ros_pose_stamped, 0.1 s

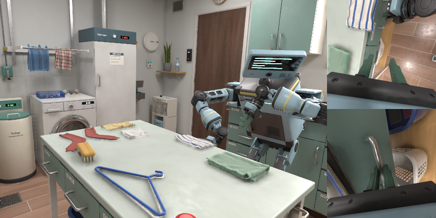R 622 -86 756, 85 0 -52, -52 0 -85, 12. L 517 99 970, 42 -21 -88, -91 0 -43, 40. Base. Camera 1668 760 1300, -64 -74 -20, -76 65 3
right_pose: {position: {x: 0.6221, y: -0.0865, z: 0.7556}, orientation: {x: -0.618, y: 0.616, z: -0.345, w: 0.345}}
right_gripper: {position: 0.0117}
left_pose: {position: {x: 0.5166, y: 0.0988, z: 0.9697}, orientation: {x: -0.669, y: 0.703, z: -0.227, w: 0.079}}
left_gripper: {position: 0.0402}
base: {forward: 0.0000, left: 0.0000, turn_left: 0.000}

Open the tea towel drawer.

right_pose: {position: {x: 0.5980, y: -0.0864, z: 0.7546}, orientation: {x: -0.618, y: 0.618, z: -0.343, w: 0.344}}
right_gripper: {position: 0.0000}
left_pose: {position: {x: 0.5150, y: 0.0986, z: 0.9706}, orientation: {x: -0.669, y: 0.703, z: -0.227, w: 0.080}}
